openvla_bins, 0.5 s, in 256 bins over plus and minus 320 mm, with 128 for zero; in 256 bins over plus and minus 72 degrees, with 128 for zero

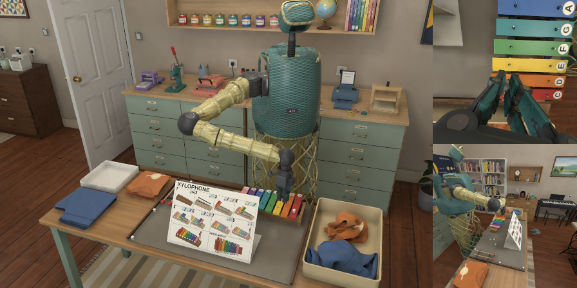R 327 263 1792, 4 87 49, 61 -41 68, 9. Base. Camera 1266, -5 -88 -48

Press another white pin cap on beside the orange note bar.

135 137 133 128 128 128 0 128 128 128
